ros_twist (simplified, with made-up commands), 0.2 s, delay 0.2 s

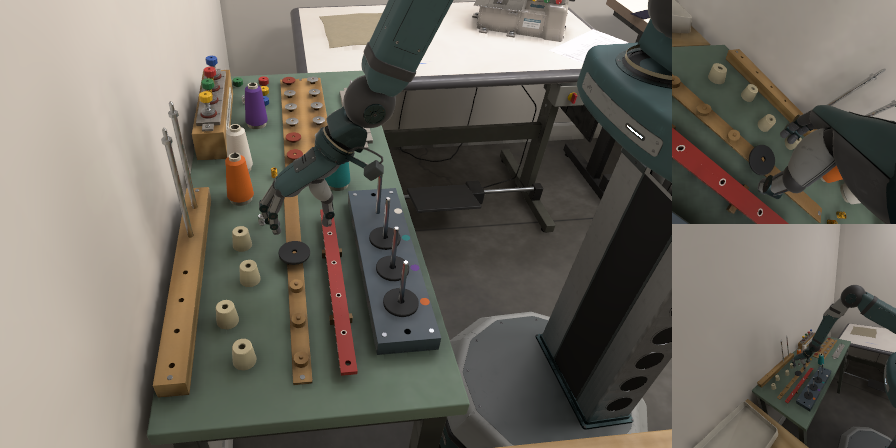R 630 20 921, -2 0 -100, 100 0 -2, 70, tips 15 5 125, 21 89 126, 4 90 125. Base. Camera 669 683 1513, -11 -74 -67, -99 14 0

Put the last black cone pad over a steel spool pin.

twist: {linear: {x: 0.011, y: 0.000, z: -0.024}, angular: {x: 0.00, y: 0.00, z: 0.00}}
gripper: {position: 0.069}
thumb: {thumb_x: 0.000, thumb_y: 0.000, thumb_z: 0.000}
index: {index_x: 0.000, index_y: 0.000, index_z: 0.000}
middle: {middle_x: 0.000, middle_y: 0.000, middle_z: 0.000}
cmd_vel: {linear: {x: 0.000, y: 0.000}, angular: {z: 0.00}}
